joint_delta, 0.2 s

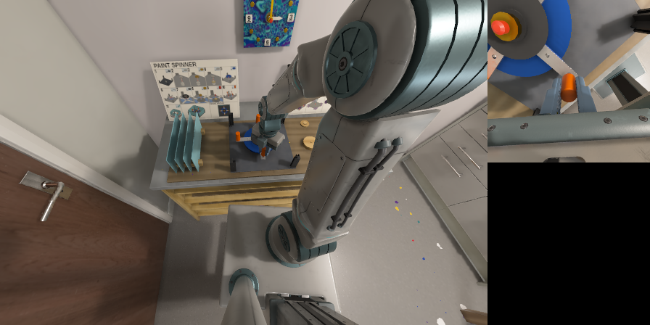R joints -17 9 -2 134 2 37 48, 383 88 105, -1 1 -100, -57 -82 0, 19. Torso joints 515. Base. Camera -9 153 661, 51 3 -86, 5 -100 0

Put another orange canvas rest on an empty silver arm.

R503518501508506475493491 B500500500
